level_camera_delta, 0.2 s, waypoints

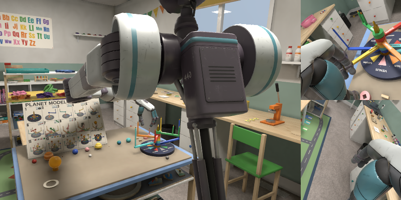R 278 185 1579, 0 100 1, -29 -1 96, 119, tips 21 -14 152, 30 130 154, 6 130 155. L -7 419 1321, 2 100 -1, -97 3 22, 39, tips 21 -28 153, 33 -87 154, 9 -88 155. Camera 536, 1 20 98, 100 -3 0

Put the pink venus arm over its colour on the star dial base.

R500500500500500500500t500500500i500500500m500500500 L497526506501505502500t500500500
